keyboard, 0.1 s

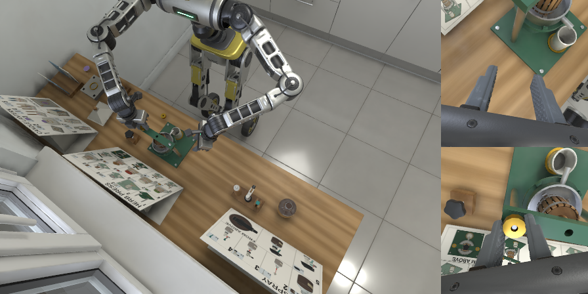R -471 949 469, 0 100 0, 99 0 -14, 26. L -236 977 390, -57 82 0, 1 0 100, 44. Base. Camera 1128, -12 93 35, 99 13 0

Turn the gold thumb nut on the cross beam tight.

R> x7
